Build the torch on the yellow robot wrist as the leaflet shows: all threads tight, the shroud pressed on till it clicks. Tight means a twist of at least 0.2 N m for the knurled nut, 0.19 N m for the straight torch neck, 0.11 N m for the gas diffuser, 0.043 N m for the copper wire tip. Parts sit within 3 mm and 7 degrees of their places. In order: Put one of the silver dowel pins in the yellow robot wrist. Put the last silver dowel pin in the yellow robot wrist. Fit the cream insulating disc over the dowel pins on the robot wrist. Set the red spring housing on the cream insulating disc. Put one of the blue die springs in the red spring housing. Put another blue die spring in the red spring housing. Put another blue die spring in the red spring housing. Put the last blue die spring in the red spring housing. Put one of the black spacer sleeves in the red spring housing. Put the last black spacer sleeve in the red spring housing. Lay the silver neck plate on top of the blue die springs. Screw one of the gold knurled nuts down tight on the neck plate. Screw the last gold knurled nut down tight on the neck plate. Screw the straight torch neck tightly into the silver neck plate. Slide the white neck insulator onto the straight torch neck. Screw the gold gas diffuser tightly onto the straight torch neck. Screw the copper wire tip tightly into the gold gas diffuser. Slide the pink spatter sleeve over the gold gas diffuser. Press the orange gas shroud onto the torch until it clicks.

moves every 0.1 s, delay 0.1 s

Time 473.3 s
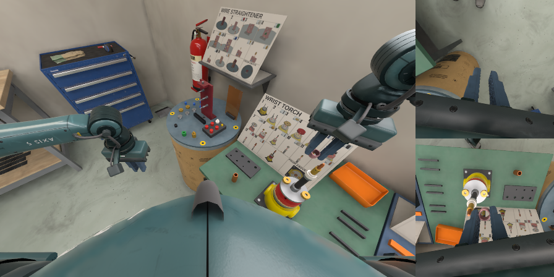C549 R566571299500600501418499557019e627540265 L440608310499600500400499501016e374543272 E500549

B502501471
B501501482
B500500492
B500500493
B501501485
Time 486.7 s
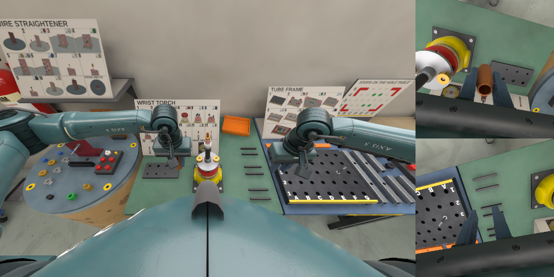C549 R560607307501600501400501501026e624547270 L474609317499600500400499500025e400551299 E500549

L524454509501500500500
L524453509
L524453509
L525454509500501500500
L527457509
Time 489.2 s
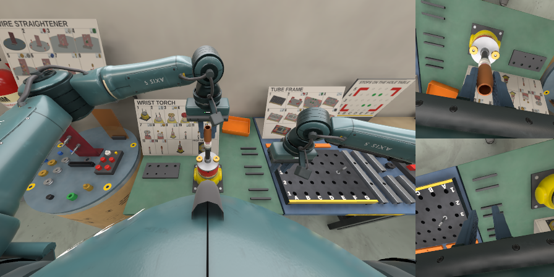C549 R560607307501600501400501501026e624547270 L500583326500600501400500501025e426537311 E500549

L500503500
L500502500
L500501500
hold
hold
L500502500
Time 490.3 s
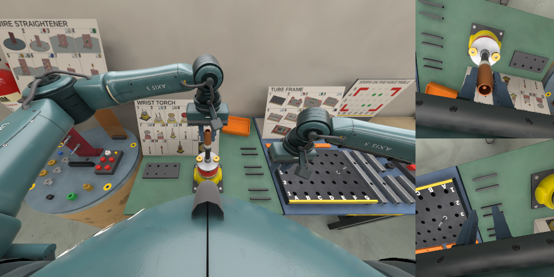C549 R560607307501600501400501501026e624547270 L500587326500600501400500501025e426539311 E500549

L500504500
L500506500
L500507500
L500509500
L500511500
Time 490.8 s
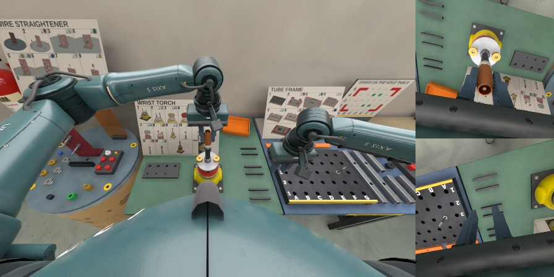C549 R560607307501600501400501501026e624547270 L500588327500600501400500501025e426539312 E500549

L500511499
L500511499
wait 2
L500507499
L500503499
L500500499
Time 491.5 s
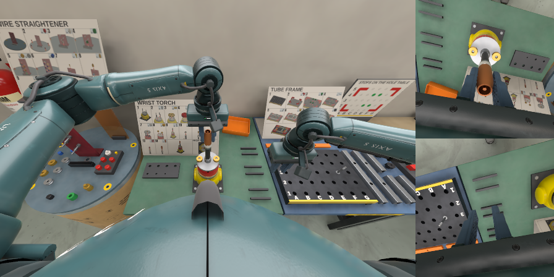C549 R560607307501600501400501501026e624547270 L500588327500600502400500501025e426539311 E500549

L500497499
L500496499
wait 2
L500496499500500500510
L500496499500500500507
hold
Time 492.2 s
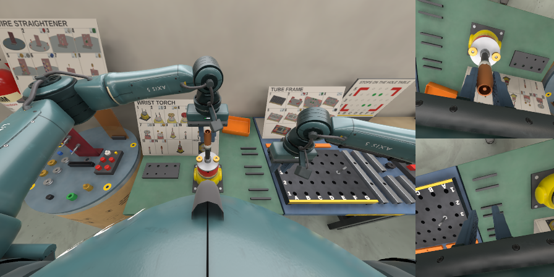C549 R560607307501600501400501501026e624547269 L500588326500600501400500500024e426539311 E500549

hold
hold
hold
hold
L500501500
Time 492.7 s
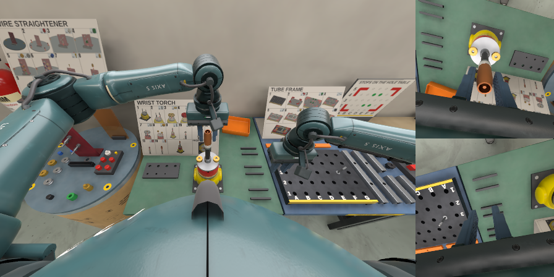C549 R560607307501600501400501501026e624547270 L500587326500600501400500501031e426539311 E500549

L500502500
hold
hold
hold
L500494500
L500487500
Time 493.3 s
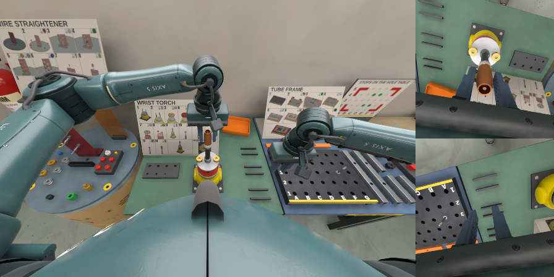C549 R560607307501600501400501501026e624547270 L500587326500600501400500501031e426539311 E500549

L500481500
L498477499500500500535
L489473494
L479472488e479480494
L468480481e468477489
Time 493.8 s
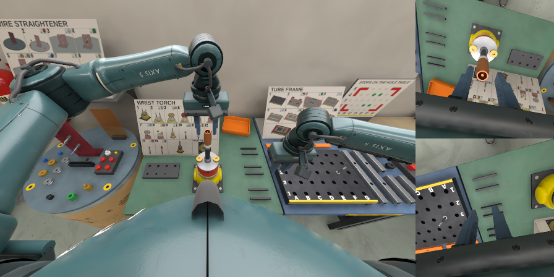C549 R560607307501600501400501501026e624547270 L497576325500600501400500500043e424533311 E500549

L461488477e459484484
L458493476
L457493476
L457493476
L458493476
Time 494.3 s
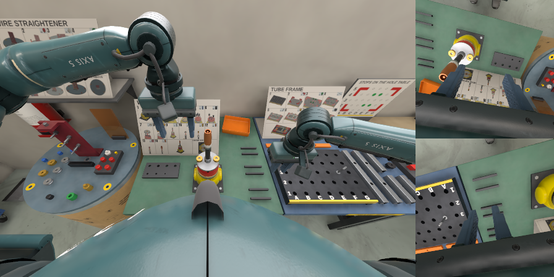C549 R560607307501600501400501501026e624547270 L477568314501600502400501500066e403527302 E500549

L464494479
L471496484
L483498491
hold
L500500500
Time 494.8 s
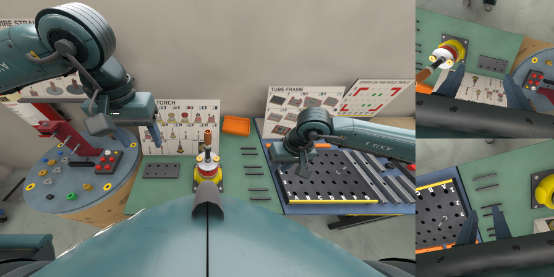C549 R560607307501600501400501501026e624547270 L460565304501600501400501500066e387527290 E500549

L501500500500500501500
L500500500
hold
hold
hold
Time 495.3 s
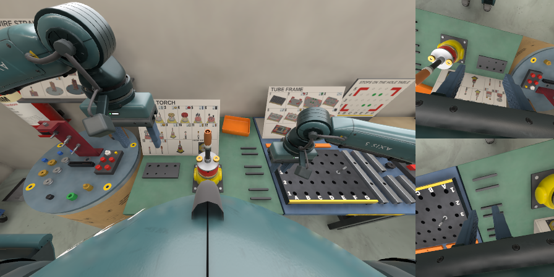C549 R560607307501600501400501501026e624547270 L459565304500600501400500500066e387527290 E500549

hold
hold
hold
hold
hold
